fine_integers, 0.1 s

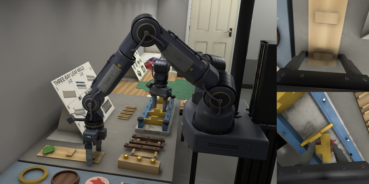R 302 -167 54, 0 0 -100, 86 -51 -1, 53. L 501 286 13, 0 0 -100, 1 -100 0, 97. Base. Camera 187 1147 570, 16 -94 -31, -98 -18 3
30209,-16653,5377,-27286,-15459,39,5324,50127,28570,1313,31406,186,72,9652,0,0,0

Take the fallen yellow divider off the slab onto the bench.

30212,-16594,4727,-27285,-15457,36,5324,50122,28568,1317,31414,184,44,9652,-3,9,5
